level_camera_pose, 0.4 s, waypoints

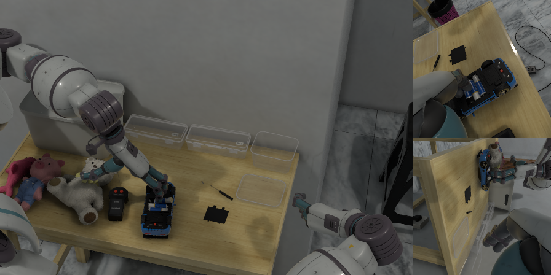R 301 1251 1148, 24 50 83, -96 0 28, 119, tips 21 -14 152, 29 128 154, 6 130 155. L -228 1309 1269, -35 94 0, -93 -35 4, 119, tips 21 44 130, 30 -160 130, 6 -161 132. Camera 1388, 0 66 75, 100 0 0
R575813537524550583404500528119t500500500i500500500m500500500 L443827567465594500407465504119t500500500i500500500m500500500

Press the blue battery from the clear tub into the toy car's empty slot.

Ri500502500m500499500 L443820567i499500500
